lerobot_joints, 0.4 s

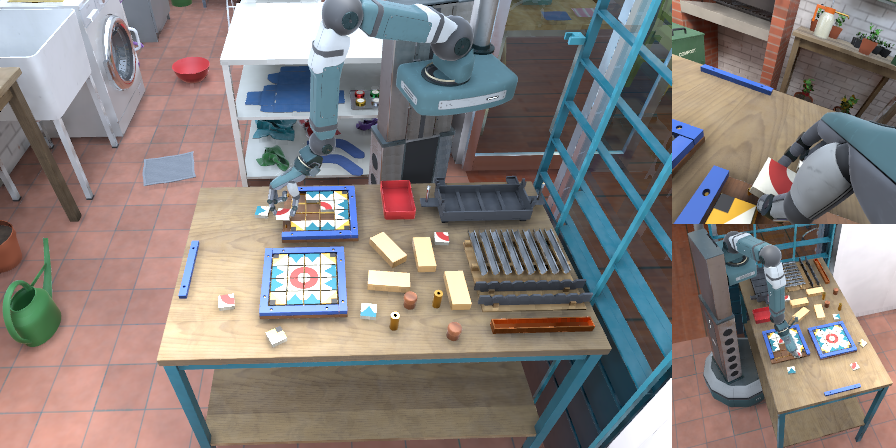R joints 84 64 113 -38 37, 143 -515 57, 38 -13 -92, -40 -92 -3, 22, tips 15 21 124, 15 71 125, 7 44 64. Torso joints 818. Base. Camera 1234 -684 1067, -69 21 -70, 29 96 0
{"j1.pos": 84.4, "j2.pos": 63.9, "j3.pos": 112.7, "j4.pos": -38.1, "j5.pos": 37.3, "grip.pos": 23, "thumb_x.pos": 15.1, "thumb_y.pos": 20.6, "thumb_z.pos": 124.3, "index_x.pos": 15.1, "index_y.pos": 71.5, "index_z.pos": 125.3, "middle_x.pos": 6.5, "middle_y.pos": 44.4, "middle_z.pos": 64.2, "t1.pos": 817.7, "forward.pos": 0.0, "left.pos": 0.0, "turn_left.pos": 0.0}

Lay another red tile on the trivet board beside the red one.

{"j1.pos": 80.8, "j2.pos": 58.2, "j3.pos": 128.6, "j4.pos": -42.1, "j5.pos": 31.4, "grip.pos": 7, "thumb_x.pos": 15.1, "thumb_y.pos": 27.1, "thumb_z.pos": 123.4, "index_x.pos": 15.8, "index_y.pos": 65.0, "index_z.pos": 124.3, "middle_x.pos": 6.5, "middle_y.pos": 44.4, "middle_z.pos": 64.1, "t1.pos": 817.7, "forward.pos": 0.0, "left.pos": 0.0, "turn_left.pos": 0.0}
